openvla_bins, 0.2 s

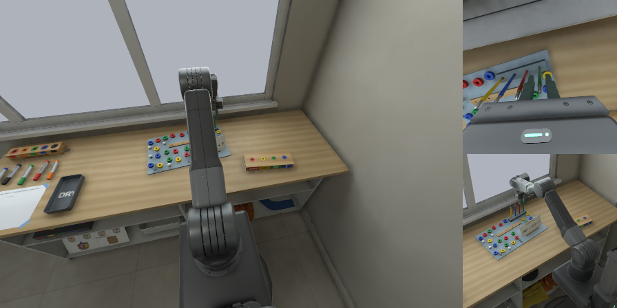R -105 -225 1062, 0 66 76, 100 -7 6, 22. Base. Head -11 49. Camera 764, 0 -66 -76

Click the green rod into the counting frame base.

128 137 138 128 128 128 52 128 128 128 128 128
